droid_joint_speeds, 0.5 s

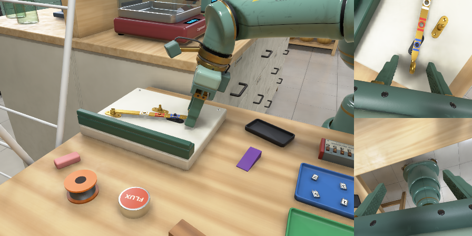R joints 113 6 -109 96 -97 86 -121, 411 22 261, 0 0 -100, 0 -100 0, 110. L joints -11 64 -1 101 74 -78 59, 375 517 48, 25 10 -96, 41 -91 1, 55. Torso joints 381. Camera 123 1000 350, 45 -74 -50, -85 -53 2

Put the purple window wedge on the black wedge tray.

[0.00, 0.00, 0.00, 0.00, 0.00, 0.00, 0.00, 0.00, -0.35, 0.18, 0.37, 0.22, 0.26, -0.22, 0.57, 0.50, 0.000]
